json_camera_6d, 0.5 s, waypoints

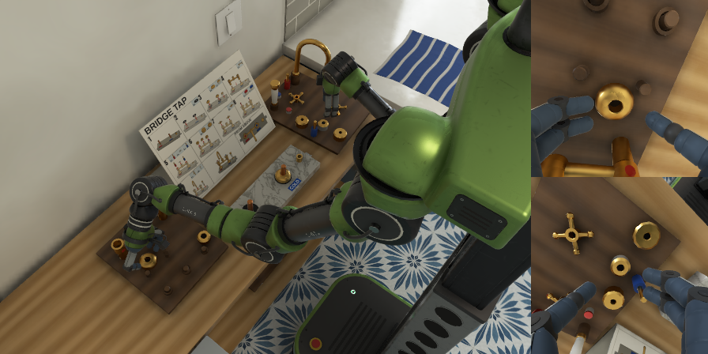R 201 -231 1542, 0 56 83, 9 82 -56, 52, tips 0 -35 145, 12 34 147, -12 34 147. L -332 224 1318, -4 64 77, -45 67 -59, 52, tips 0 35 132, 12 -34 133, -12 -34 133. Base. Camera 1262, 0 -56 -83
{"right": {"position": [0.201, -0.231, 1.542], "rotation": [0.996, -0.076, 0.051, 0.091, 0.823, -0.561], "gripper": 0.052, "thumb": [0.000, -0.035, 0.145], "index": [0.012, 0.034, 0.147], "middle": [-0.012, 0.034, 0.147]}, "left": {"position": [-0.332, 0.224, 1.318], "rotation": [0.892, 0.371, -0.259, -0.450, 0.673, -0.586], "gripper": 0.052, "thumb": [0.000, 0.035, 0.132], "index": [0.012, -0.034, 0.133], "middle": [-0.012, -0.034, 0.133]}, "base": [0.000, 0.000, 0.000]}

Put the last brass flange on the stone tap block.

{"right": {"position": [0.202, -0.232, 1.542], "rotation": [0.996, -0.075, 0.052, 0.091, 0.823, -0.561], "gripper": 0.052, "thumb": [0.000, -0.035, 0.146], "index": [0.012, 0.034, 0.147], "middle": [-0.012, 0.034, 0.147]}, "left": {"position": [-0.331, 0.243, 1.351], "rotation": [0.895, 0.371, -0.248, -0.443, 0.677, -0.587], "gripper": 0.051, "thumb": [0.000, 0.035, 0.131], "index": [0.012, -0.033, 0.133], "middle": [-0.012, -0.034, 0.133]}, "base": [0.000, 0.000, 0.000]}
